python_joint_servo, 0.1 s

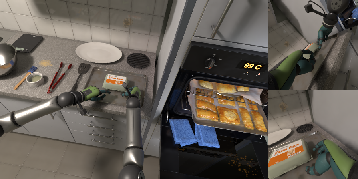R joints 61 -2 -50 40 36 -33 67, 790 87 943, 20 71 -68, 96 -27 0, 39, tips 15 9 124, 15 83 125, 6 44 74, -10 40 66, -21 39 60. L joints 33 38 -38 100 -158 45 -150, 654 186 939, 42 -11 -90, -87 25 -43, 0, tips 33 -78 94, 29 -110 121, 5 -40 64, -10 -37 59, -22 -37 54. Camera 235 -213 1712, 59 27 -76, 51 -86 9
right.servo_j([1.059, -0.042, -0.876, 0.701, 0.627, -0.569, 1.176])
right.gripper.move(0.039)
right.move_thumb(0.015, 0.009, 0.124)
right.move_index(0.015, 0.083, 0.125)
right.move_middle(0.006, 0.044, 0.074)
right.move_ring(-0.010, 0.040, 0.066)
right.move_little(-0.021, 0.039, 0.060)
left.servo_j([0.573, 0.660, -0.665, 1.742, -2.753, 0.787, -2.626])
left.gripper.move(0.000)
left.move_thumb(0.033, -0.078, 0.094)
left.move_index(0.029, -0.110, 0.121)
left.move_middle(0.005, -0.040, 0.064)
left.move_ring(-0.010, -0.037, 0.059)
left.move_little(-0.022, -0.037, 0.054)

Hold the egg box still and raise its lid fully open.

right.servo_j([1.101, -0.080, -0.976, 0.592, 0.680, -0.495, 1.214])
right.gripper.move(0.033)
right.move_thumb(0.015, 0.013, 0.124)
right.move_index(0.015, 0.077, 0.125)
left.servo_j([0.574, 0.646, -0.671, 1.710, -2.760, 0.766, -2.633])
left.move_thumb(0.033, -0.078, 0.095)
